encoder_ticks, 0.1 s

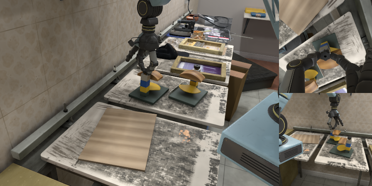R joints -3 29 -1 107 2 45 9, 688 46 165, 0 1 -100, 99 -15 0, 27, tips 0 -26 176, 30 121 160, 0 23 177, -30 121 160. Torso joints 482. Camera -29 752 600, 63 -59 -49, -67 -75 4
2013,2373,2036,3267,2076,2555,2151,27,0,-26,176,30,121,160,0,23,177,-30,121,160,482

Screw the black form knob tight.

1980,2378,1995,3268,2104,2549,2297,11,0,0,164,30,113,166,0,-13,160,-30,113,166,482
